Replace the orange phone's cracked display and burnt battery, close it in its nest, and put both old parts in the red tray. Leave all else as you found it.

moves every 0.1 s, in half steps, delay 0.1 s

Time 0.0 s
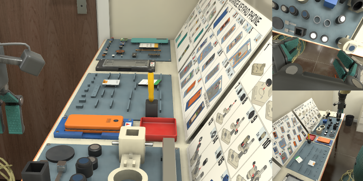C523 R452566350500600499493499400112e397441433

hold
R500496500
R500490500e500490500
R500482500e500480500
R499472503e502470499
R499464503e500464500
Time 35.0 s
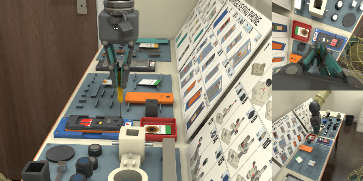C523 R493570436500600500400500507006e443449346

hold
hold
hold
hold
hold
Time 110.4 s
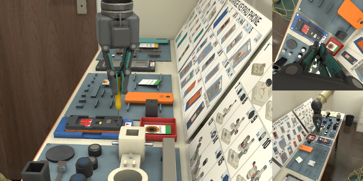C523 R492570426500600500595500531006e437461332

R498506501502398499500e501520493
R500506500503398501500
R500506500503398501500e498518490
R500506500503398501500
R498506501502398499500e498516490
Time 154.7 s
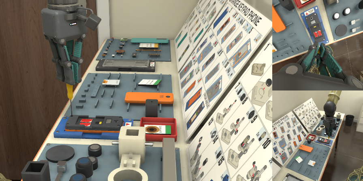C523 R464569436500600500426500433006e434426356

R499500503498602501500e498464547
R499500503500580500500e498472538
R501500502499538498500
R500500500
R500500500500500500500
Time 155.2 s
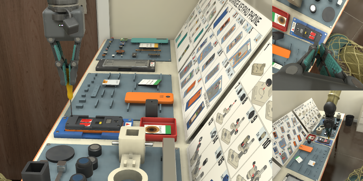C523 R464569436500600500400500493006e434418367

R500498500
hold
hold
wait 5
R498500505
R497500508500502500500
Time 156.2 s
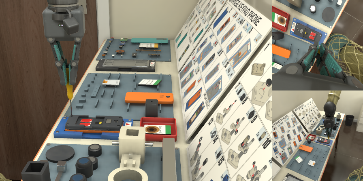C523 R464569436500600500400500493006e434418366

R499502507
R500502504
R499504503
R501508502
R500508500e508510498
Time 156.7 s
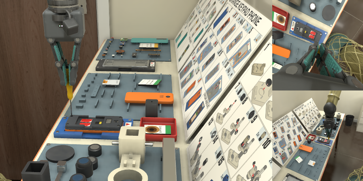C523 R463570438500600500400500493006e435418368

R500508500e505508497
hold
hold
hold
hold
hold
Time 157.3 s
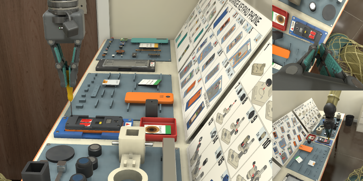C523 R464570438500600500400500493006e436419368

R500504500500456500500e506520480
R500506500500410500500
R500506500503396501500e508540455
R500506500503394501500e505542454
R500506500503394501500e505540458
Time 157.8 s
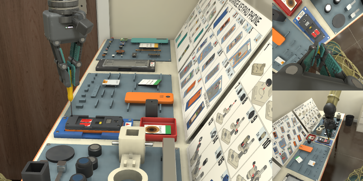C523 R464570438500600499417500444006e436424362

R500504500503394501500e505538463
R500506500503394501500e505534467
R500506500502394499500e504534470
R500506500502394499500
R500506500503396501500e503530474
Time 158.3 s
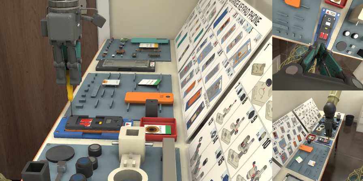C523 R464570438501600500502500400006e437432353

R500506500501398502500e504530476
R500506500502400499500
R500506500502398499500e502526481
R501506502502398499500
R501506502503400501500e503524483
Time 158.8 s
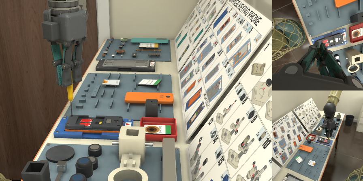C523 R464570438501600500584500445006e437439347

R500506500503400501500e502526481
R500506500502398499500e502526481
R500504500502398499500
R500506500503398501500e500520487
R500506500502400499500
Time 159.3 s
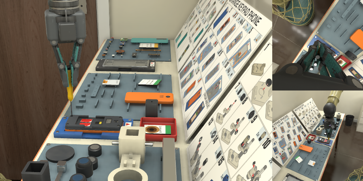C523 R464570438500600500593500537006e437444343

R500504500502400499500e502520486
R500504500502398499500
R500506500503398501500e501520488
R500504500503400501500
R500504500502398499500e500516491
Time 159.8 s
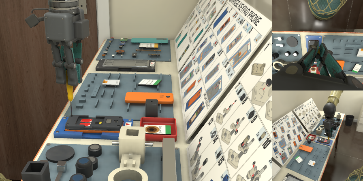C523 R464570438500600500524500597006e438448340

R498504501502398499500e502520490
R500504500502398499500
R500504500503398501500e500516491
R500504500503398501500
R500504500500422500500e502514495
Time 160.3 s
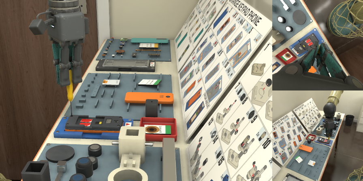C523 R464570438500600500434500575006e437451338

R500504500500462500500
hold
hold
R500500500
R500494500500508500500
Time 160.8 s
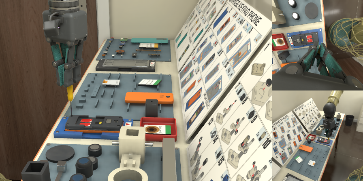C523 R464570438500600500412500547006e437453337

R501494502500542500500
R499496503498580501500e501488506
R498498501498596501500
R500500500498600501500e499486507
R500500500498600501500e502488508
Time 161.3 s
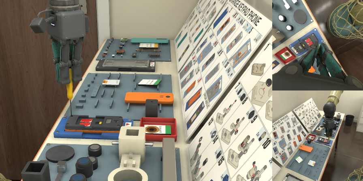C523 R464569438500600500446500584006e437450338

R501500502497598499500e502488508
R501500502497600499500
R498500501498600501500e498484510
R500498500500600500500e498486510
R500498500499600498500e498482510
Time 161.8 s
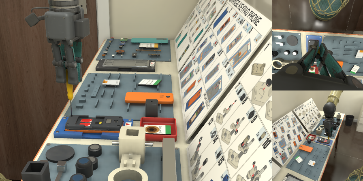C523 R464569438499600500538500593006e437446341

R500498500497600499500e501484513
R501500502498600501500
R501500502498600501500e500482515
R500500500498600501500
R498500501498600501500e499480516
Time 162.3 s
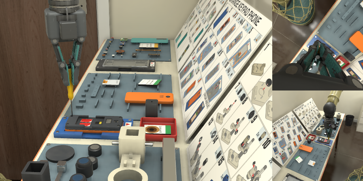C523 R464569438500600500597500523006e437442344

R499498503498600501500e500482513
R500498500498600501500
R500500500497600499500e500476520
R500500500497600499500
R500498500500602500500e497476521
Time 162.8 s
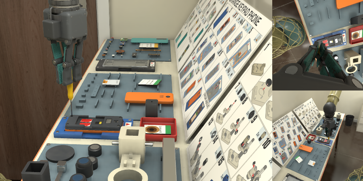C523 R464569438500600500575500433006e437436349

R501498502500604500500e497476521
R498500501498604501500e499474527
R500500500498606501500e499470531
R500498500498606501500e498468534
R500498500497604499500e497466537
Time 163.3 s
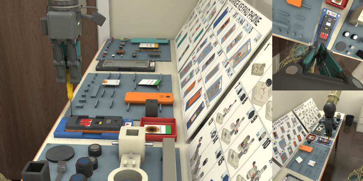C523 R464570438500600500485500401006e436428356

R498500501497604499500
R498500501500604500500e494464545
R499498503500606500500e492466545
R498498501498608501500e495462555
R500500500498576501500
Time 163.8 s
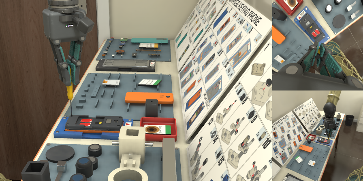C523 R463570438500600500409500460006e435418368

R500502500500532500500
R500504500
R499508498
hold
hold
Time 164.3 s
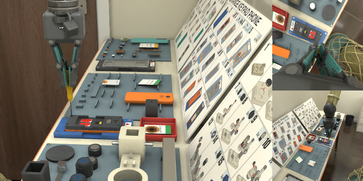C523 R463570438500600500400500493006e435415375

R501506502500452500500e506524471
R500506500500406500500e509542443
R502506499503394501500
R502506499503394501500e507544444
R501506502502392499500
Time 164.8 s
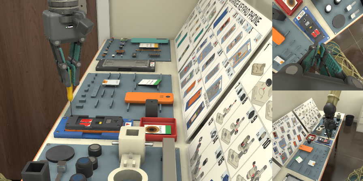C523 R464570438500600499418500443006e436420367

R500506500502392499500e507538457
R500506500503394501500
R500506500503394501500e504538461
R500506500503394501500
R501506502503396501500e504534470
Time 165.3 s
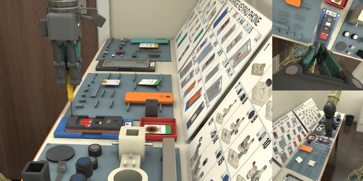C523 R464570438500600499504499400006e437430356

R501506502503398501500e504534472
R500506500503398501500e503532474
R498506501503398501500e503530474
R498506501502398499500
R500506500503398501500e502524481
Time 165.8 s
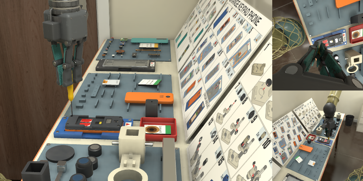C523 R464570438500600500585500447006e437437349

R500506500503398501500e502526479
R498506501502398499500e503526483
R498506501502398499500e503526483
R500506500501398502500
R500506500501398502500e505522487
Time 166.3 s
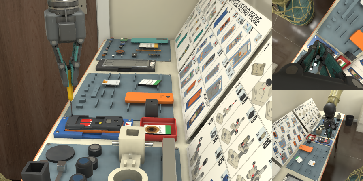C523 R464570438501600500592499538006e437442344

R500506500502398499500
R500506500502398499500e502522486
R500506500502398499500
R500506500502398499500e501520488
R500506500502398499500
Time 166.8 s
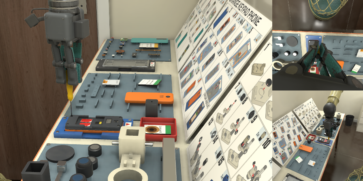C523 R464570438500600500522500598006e437446341

R500506500502398499500e502518490
R500506500502398499500
R502506499503398501500e502520490
R502506499503398501500e501522488
R500506500502424499500
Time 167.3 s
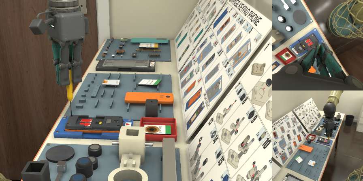C523 R464570438500600500433500574006e438450339

R500506500499466498500
hold
R501506502500498500500
hold
hold
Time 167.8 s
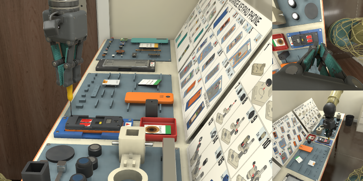C523 R464570438500600499412500548006e438451338

hold
hold
hold
hold
hold
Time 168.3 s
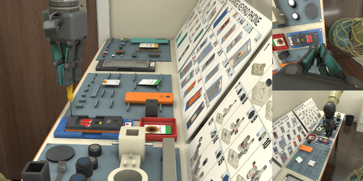C523 R464570438500600499412500548006e438451338

hold
hold
hold
hold
hold
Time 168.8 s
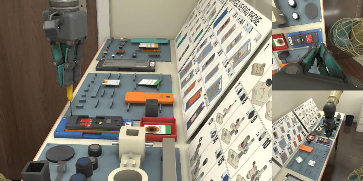C523 R464570438500600500412500548006e438451338

hold
R500500500
R500494500500506500500
R500494500500542500500e497498497
R501496502500580500500
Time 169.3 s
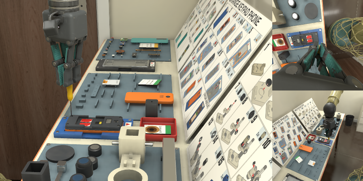C523 R464570438500600500413500549006e437450338

R501498502498596501500e499488507
R501498502498600501500
R498500501498600501500e500488509
R500500500497598499500
R500500500497600499500e501486511
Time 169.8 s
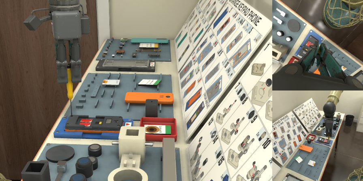C523 R464569438499600500482500598006e437447340

R501500502498600501500
R500500500498600501500e501486511
R500498500497600499500
R499498503499600498500e499482512
R499500503500600500500
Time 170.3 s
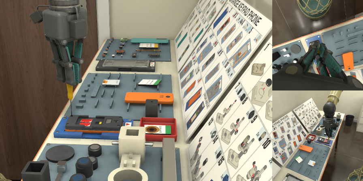C523 R464569438500600500569500572006e437442343

R500502500498600501500e500482513
R500500500498600501500
R500498500498600501500e499478516
R500498500498600501500e499480516
R500500500498600501500e498478521
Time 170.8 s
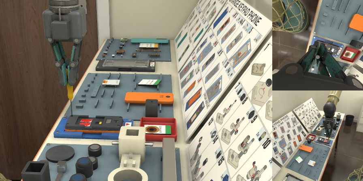C523 R464569438500600500599500485006e436437347

R500500500497600499500e499476522
R501498502497602499500
R498498501498602501500e499470527
R498500501500604500500e497472526
R500500500500604500500e496470530
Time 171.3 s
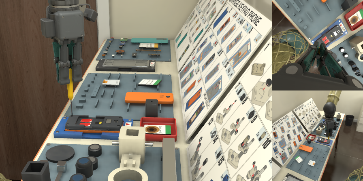C523 R464569438500600500544500410006e436430354

R500500500498604501500e497468537
R501498502498604501500e497466541
R498498501498606501500e496464544
R498498501497608499500e494462549
R498500501497608499500
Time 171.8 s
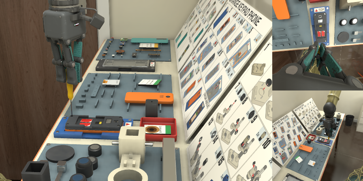C523 R464569438500600500447500415006e435421365

R500500500500610500500e493456565
R501498502500608500500e493460565
R500500500498570501500
R498502501498526501500
R500506500
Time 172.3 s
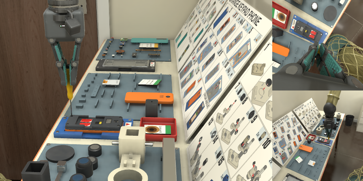C523 R463570438500600500400500491006e434411381

R500508500
R500506500
hold
hold
hold
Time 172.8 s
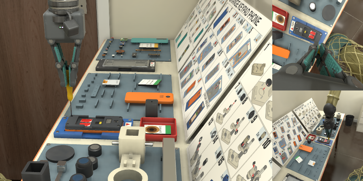C523 R463570438500600499400500493006e434411382

hold
hold
R500506500502450499500e507522464
R500506500502402499500e512542431
R502506499503388501500e510550422
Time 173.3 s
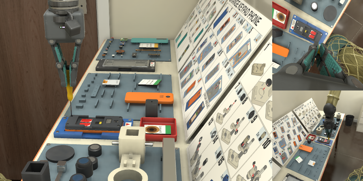C523 R463570438500600499402500479006e435412379

R502506499503388501500e508550430
R500506500503390501500
R499506503502392499500e508542450
R501506502503394501500
R500506500503394501500e506540455
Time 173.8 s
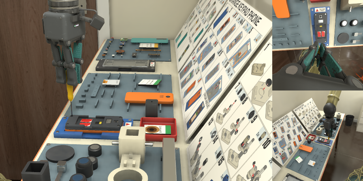C523 R464570438501600499469499405006e436423363

R500506500503394501500
R500506500503394501500e506536464
R500506500503394501500
R500506500503396501500e504534470
R498506501502396499500
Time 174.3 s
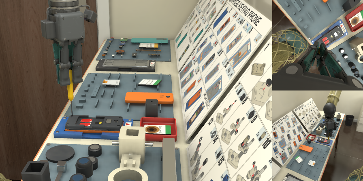C523 R464570438500600500563500422006e437432353

R498506501502398499500e503528477
R500506500500398500500e504532476
R500506500501398502500
R500506500503398501500e502526481
R500506500502398499500
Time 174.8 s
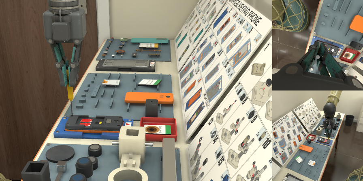C523 R464570438500600500600500507006e437438347

R500506500502398499500e503524483
R500506500500398500500e504528480
R500506500502398499500
R500506500503398501500e500520487
R500506500502398499500
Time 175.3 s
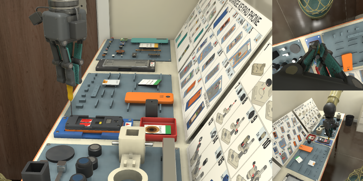C523 R464570438500600500552500585006e437444343

R500506500502398499500e503520488
R500506500502398499500e502522486
R500506500503398501500e502524486
R500506500503398501500
R500506500502398499500e503518492
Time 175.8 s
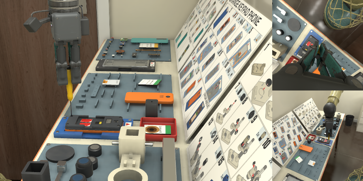C523 R464570438500600500460500592006e437448340

R500506500502404499500
R500506500502436499500
Re500510496
R501506502500494500500
hold
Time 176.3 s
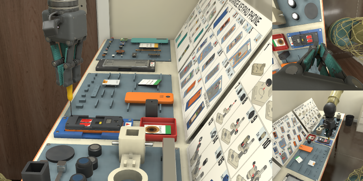C523 R464570438500600500412500548006e437450339

hold
hold
hold
R500500500
R500494500500506500500
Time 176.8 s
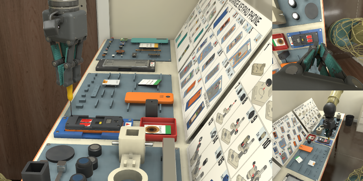C523 R464570438500600500412500547006e438450339

R500494500500542500500e496492500
R501496502500580500500e499492503
R501498502498596501500
R500500500498600501500e501486511
R500500500498600501500
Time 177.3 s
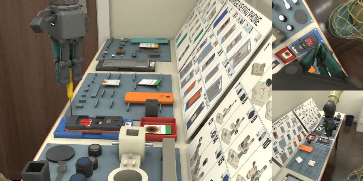C523 R464569438500600500446500584006e437447340

R500498500497600499500e499484512
R501498502497600499500
R499500503498600501500e501486511
R501500502500600500500
R500500500499600498500e499482512
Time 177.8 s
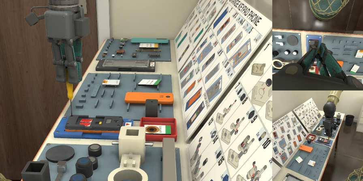C523 R464569438500600500538500593006e437443343

R500500500498600501500
R498500501498600501500e499480516
R501498502498600501500
R500498500498600501500e499478518
R500500500498600501500e499480518
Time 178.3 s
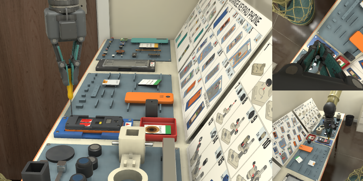C523 R464569438500600500597500522006e436438347

R500500500497600499500e498478521
R500500500497600499500
R498498501498602501500e499472527
R498498501498604501500e499472527
R500500500500606500500
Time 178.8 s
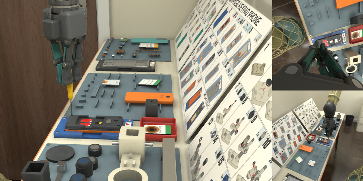C523 R464569438500600500574500433006e436431353

R500500500500604500500e496468535
R501498502498604501500e497468537
R498500501498606501500e498466543
R500500500497608499500e496462548
R498498501498608501500
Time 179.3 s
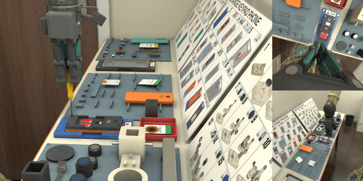C523 R464569438500600500483500402006e435422364

R498498501498608501500e493458561
R501498502497610499500e492458568
R501500502497612499500
R498500501500602500500e491460577
R500500500500562500500
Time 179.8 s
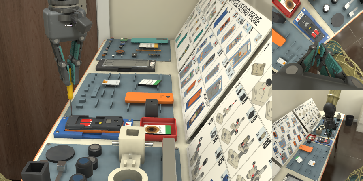C523 R463569438500600499406500466006e433410382

R499502498
R500506500500502500500
R500508500
hold
hold
